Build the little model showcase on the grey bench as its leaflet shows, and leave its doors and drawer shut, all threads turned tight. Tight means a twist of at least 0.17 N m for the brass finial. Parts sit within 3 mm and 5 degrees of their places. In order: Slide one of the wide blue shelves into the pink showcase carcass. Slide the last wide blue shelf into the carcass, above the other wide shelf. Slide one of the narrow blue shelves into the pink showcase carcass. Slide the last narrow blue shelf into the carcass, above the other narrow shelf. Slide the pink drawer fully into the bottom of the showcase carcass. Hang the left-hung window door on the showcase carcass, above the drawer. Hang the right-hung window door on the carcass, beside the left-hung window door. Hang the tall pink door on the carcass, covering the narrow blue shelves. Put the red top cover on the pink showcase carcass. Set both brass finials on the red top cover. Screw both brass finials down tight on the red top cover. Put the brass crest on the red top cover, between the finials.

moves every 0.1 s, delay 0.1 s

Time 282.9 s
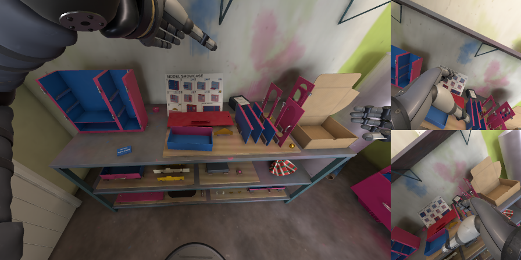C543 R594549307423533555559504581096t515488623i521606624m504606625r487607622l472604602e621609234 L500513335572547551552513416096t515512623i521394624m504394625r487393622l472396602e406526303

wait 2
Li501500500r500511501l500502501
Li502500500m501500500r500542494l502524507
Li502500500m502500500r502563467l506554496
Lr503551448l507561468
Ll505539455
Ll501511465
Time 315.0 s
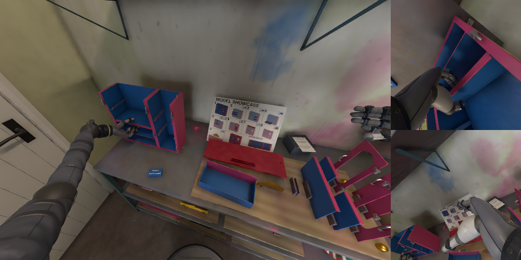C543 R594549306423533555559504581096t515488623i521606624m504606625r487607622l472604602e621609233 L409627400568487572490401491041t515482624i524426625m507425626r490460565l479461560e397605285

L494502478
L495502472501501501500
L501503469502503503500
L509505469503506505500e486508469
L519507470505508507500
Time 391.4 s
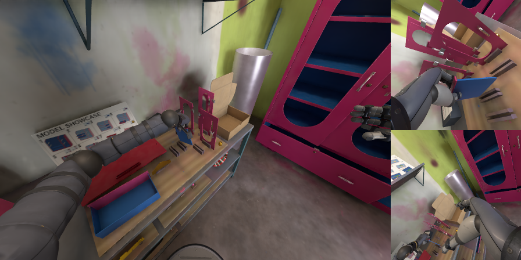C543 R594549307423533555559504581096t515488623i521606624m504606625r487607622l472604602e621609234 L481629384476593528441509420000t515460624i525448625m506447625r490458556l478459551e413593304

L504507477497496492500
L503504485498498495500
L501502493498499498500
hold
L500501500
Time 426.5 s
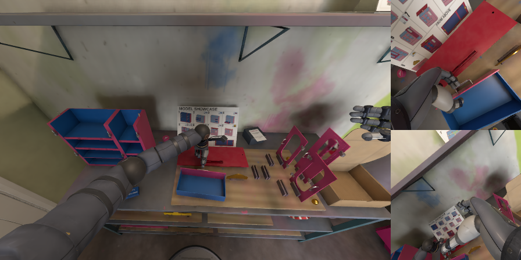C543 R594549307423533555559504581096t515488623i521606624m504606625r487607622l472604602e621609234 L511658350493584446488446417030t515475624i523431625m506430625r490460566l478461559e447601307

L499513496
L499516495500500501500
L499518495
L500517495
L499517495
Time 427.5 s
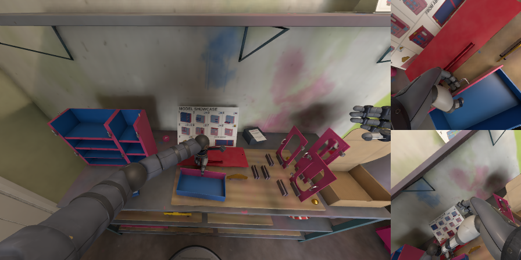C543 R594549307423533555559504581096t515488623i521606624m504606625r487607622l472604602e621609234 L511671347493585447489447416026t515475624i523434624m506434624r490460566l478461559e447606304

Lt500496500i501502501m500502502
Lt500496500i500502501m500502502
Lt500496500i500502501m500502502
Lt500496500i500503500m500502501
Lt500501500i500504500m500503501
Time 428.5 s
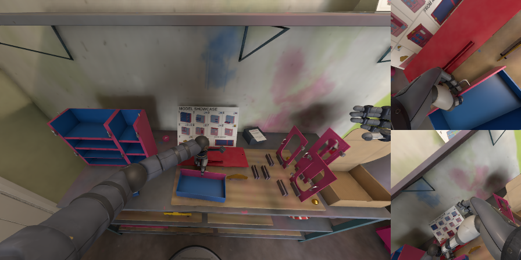C543 R594549307423533555559504581096t515488623i521606624m504606625r487607622l472604602e621609234 L510672347493584446489446417009t515471625i524447625m506448625r490460566l478461559e447606303

Lt502479494i498506497m499506496r500500497l501500497
Lt502475491i498509496m499510495
Lm499511494r500500497
Li499508497m499512494r500500497l500500498
Lt503480493l500500498
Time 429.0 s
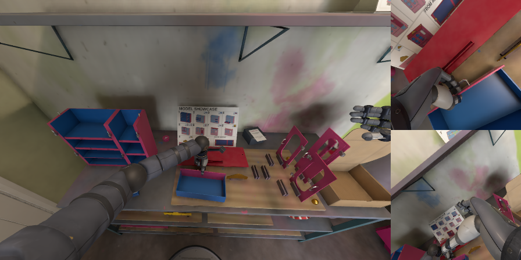C543 R594549307423533555559504581096t515488623i521606624m504606625r487607622l472604602e621609234 L510672347493584447489446416002t515465623i523449624m505447625r490460563l479461556e447606303

Li498509496r500500497l500499498
hold
Lt502480493m503511494r500499497l500499498
hold
L500500500
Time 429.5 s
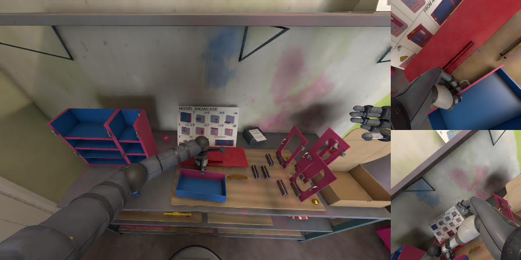C543 R594549307423533555559504581096t515488623i521606624m504606625r487607622l472604602e621609234 L510672347493584447489446416001t515466624i523450624m506449624r490459558l479459553e447606303

L500497500t501479492i498507497m498509495r499499498l500499498
L500494500
L499488500500499500500
L497483499499498500500m499510494r500498499
L493483496499495500500
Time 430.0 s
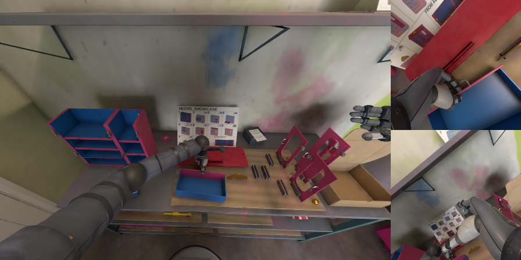C543 R594549307423533555559504581096t515488623i521606624m504606625r487607622l472604602e621609233 L510669346493585447490447416001t515466624i522450624m506449624r490458556l478458551e445606303

L489484494499491500500
L485489492499487500500
L482493490498485500500
L480496488498484500500
L479496488498483500500
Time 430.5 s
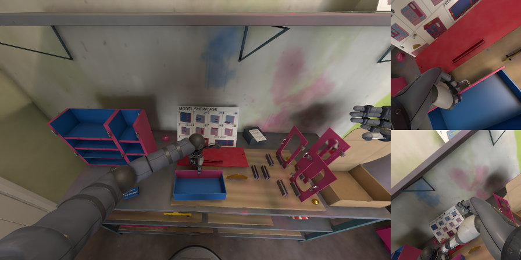C543 R594549307423533555559504581096t515488623i521606624m504606625r487607622l472604602e621609233 L503664342505584447508446416001t515465624i522450624m507448624r490457556l478458551e434609301

L479497487498483500500
L480496487499484500500
L482496489499486500500
L484497491498488500500
L488498493498491500500
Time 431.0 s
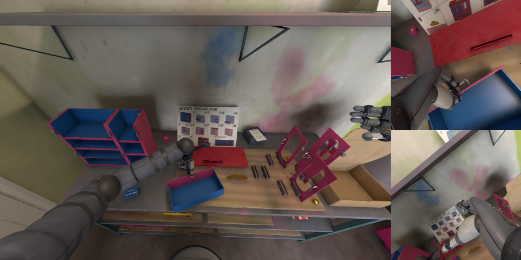C543 R594549307423533555559504581096t515488623i521606624m504606625r487607622l472604602e621609233 L493663336520584450532446422001t515465624i522450624m507448624r490457556l478458551e423613294

L493498495499494499500
hold
hold
L500498500498500500500
hold
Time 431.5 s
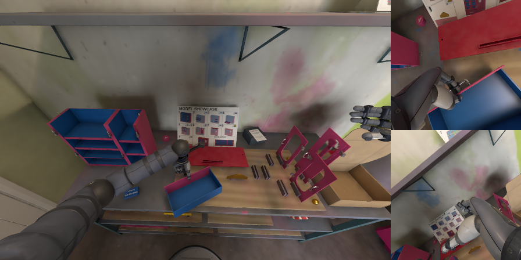C543 R594549307423533555559504581096t515488623i521606624m504606625r487607622l472604602e621609233 L491662334525584452538446425001t515465624i522450624m507448624r490457556l478458551e421613293

hold
L500499494499502499500
L500499487498504499500
L500499477498507499500e492501495
L501499469498510500500e489502493
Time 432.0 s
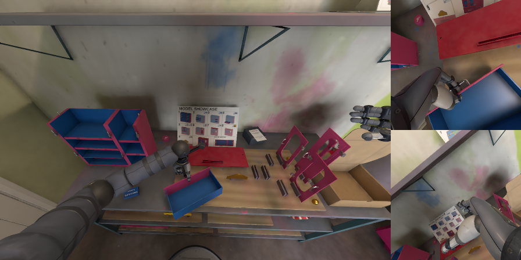C543 R594549307423533555559504581096t515488623i521606624m504606625r487607622l472604602e621609233 L491663330523583449535445424001t515465624i522449624m507448624r490457556l478458551e419614291

L501499460498512500500e488504490
L501499454498514499500e488505488
L501499452498515499500e489505488
L501500452497515500500e492505489
L501499452497515500500e494505490
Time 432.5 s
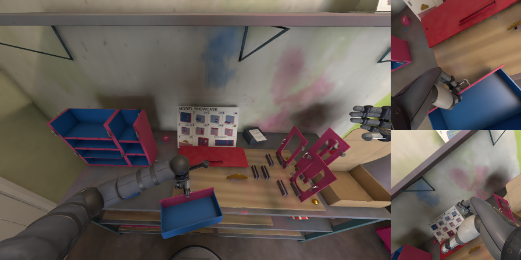C543 R594549307423533555559504581096t515488623i521606624m504606625r487607622l472604602e621609233 L491663307509583445515444419001t515465624i522449624m507448624r490457556l478458551e413617285

L502499452497515500500e495506490
L502499452497515500500e497506491
L502500453498514500500e499506491
L501499457498513500500e500506492
L501499464497511500500e502505494
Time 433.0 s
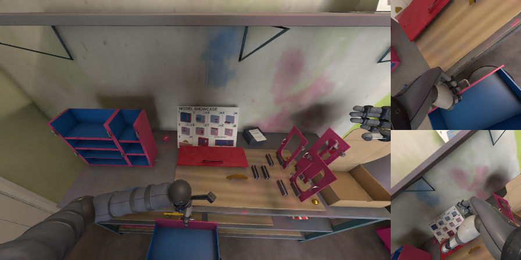C543 R594549307423533555559504581096t515488623i521606624m504606625r487607622l472604602e621609233 L491663281493582443493442419001t515465624i522449624m507448624r490457556l478458551e412620280

L501499475498508500500e502504496
L501499484498505500500e502503498
L500499492e501501499
hold
hold
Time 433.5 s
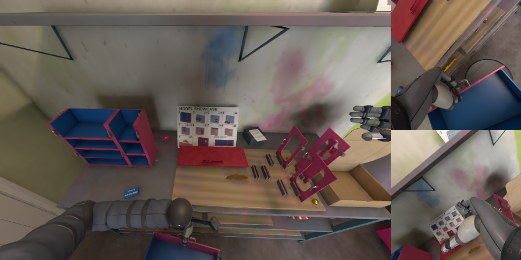C543 R594549307423533555559504581096t515488623i521606624m504606625r487607622l472604602e621609233 L491663271487581442484441421001t515465624i522449624m507448624r490457556l478458551e412621278

hold
hold
hold
B500500497
B500500491
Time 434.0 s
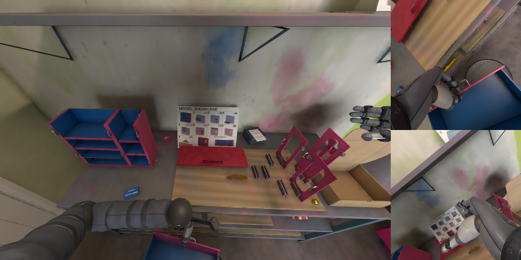C543 R594549307423533555559504581096t515488623i521606624m504606625r487607622l472604602e621609233 L491664271487581442484441421001t515465624i522449624m507448624r490457556l478458551e412621278

B500500483
B500500476
R501500499 B500500469
B500500463
R501500499 L501499500499501500500 B500500457
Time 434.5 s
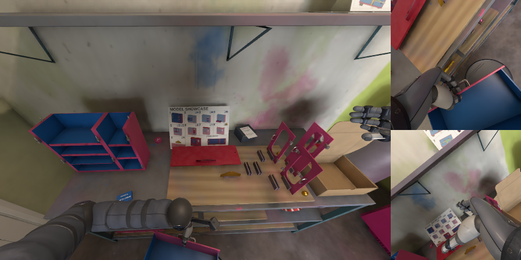C543 R594549307423533555559504581096t515488623i521606624m504606625r487607622l472604602e621609233 L491664271487581442484441421001t515465624i522449624m507448624r490457556l478458551e412621278

B500500452
B500500446
B500500441
B500500436
B500500432
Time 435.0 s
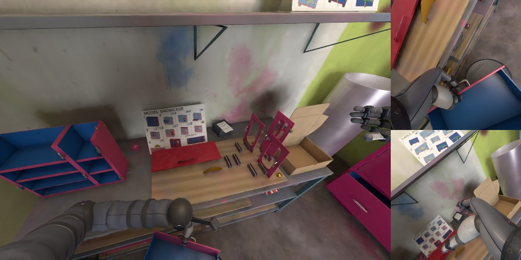C543 R594549306423533555559504581096t515488623i521606624m504606625r487607622l472604602e621609233 L491664271487581442483441421001t515465624i522449624m507448624r490457556l478458551e413621278

R500500498 B500500428
B500500425
R500499499 B500500422
B500500419
B500500417
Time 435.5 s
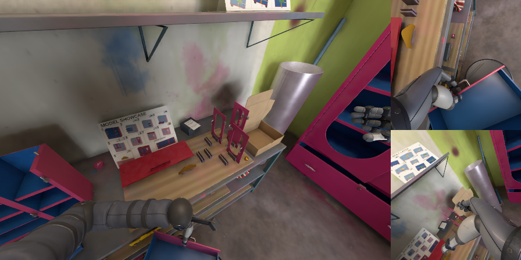C543 R594549306423533555559504581096t515488623i521606624m504606625r487607622l472604602e621609233 L491664271487581442483441421001t515465624i522449624m507448624r490457556l478458551e413621278

B500500416
R500500499 B500500416
B500500415
B500500416
B500500417
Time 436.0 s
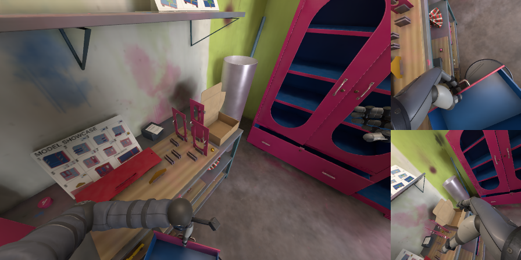C543 R594549306423533555559504581096t515488623i521606624m504606625r487607622l472604602e621609233 L491664271487581442483441421001t515465624i522449624m507448624r490457556l478458551e413621278

B500500419
B500500420
B500500423
B500500426
B500500430
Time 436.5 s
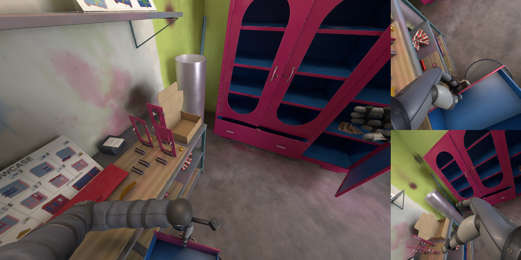C543 R594549306423533555559504581096t515488623i521606624m504606625r487607622l472604602e621609233 L491664271487581442483441421001t515465624i522449624m507448624r490457556l478458551e412621279

L500498500 B500500435
B500500440
B500500444
R499500501 B500500449
B500500455
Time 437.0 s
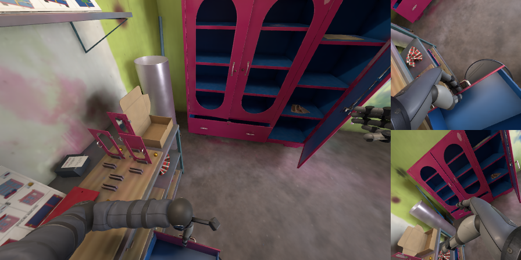C543 R594549306423533555559504581096t515488623i521606624m504606625r487607622l472604602e621609233 L491663271487581442483441421001t515465624i522449624m507448624r490457556l478458551e413621279

B500500462
B500500468
L499499500 B500500474
B500500481
R499499500 B500500488
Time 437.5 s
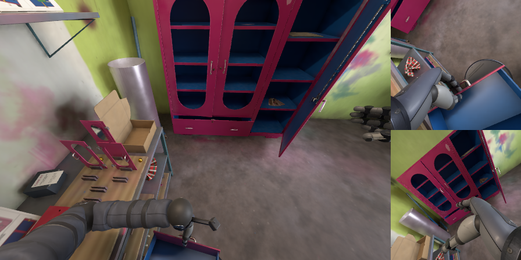C543 R594549306423533555559504581096t515488623i521606624m504606625r487607622l472604602e621609233 L491664271487581442483441421001t515465624i522449624m507448624r490457556l478458551e412621279

B500500494
R499500501 B497500499
B490500500
B481500501
B472500500
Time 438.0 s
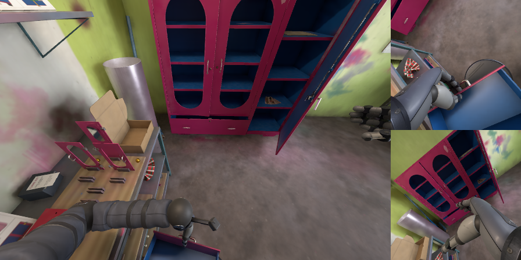C543 R594549306423533555559504581096t515488623i521606624m504606625r487607622l472604602e621609233 L491664270487580442483441421001t515465624i522449624m507448624r490457556l478458551e412621278

B465500500
B458500500
B451500500
B445500500
B440500500
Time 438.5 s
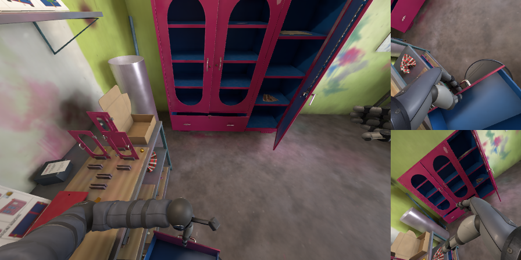C543 R594549307423533555559504581096t515488623i521606624m504606625r487607622l472604602e621609233 L491664271487581442483441421001t515465624i522449624m507448624r490457556l478458551e412621278

B436500500
B433500500
B431500500
B430500500
B430500500
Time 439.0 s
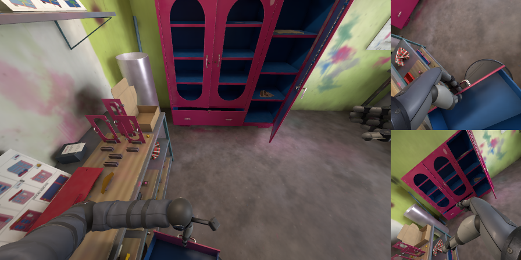C543 R594549307423533555559504581096t515488623i521606624m504606625r487607622l472604602e621609237 L491664271487581442483441421001t515465624i522449624m507448624r490457556l478458551e413621282

B431500500
B433500499
B437500499
B441500500
B446500500
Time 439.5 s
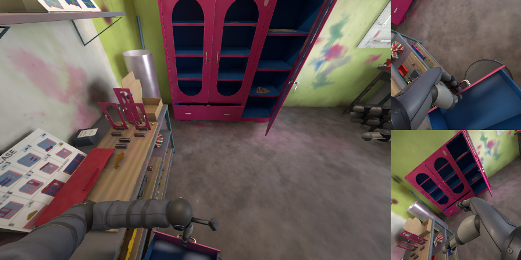C543 R594549307423533555559504581096t515488623i521606624m504606625r487607622l472604602e621609237 L491664271487581443483441421001t515465624i522449624m507448624r490457556l478458551e413621282

B453500500
B460500500
B467500500
B474500500
B482500500
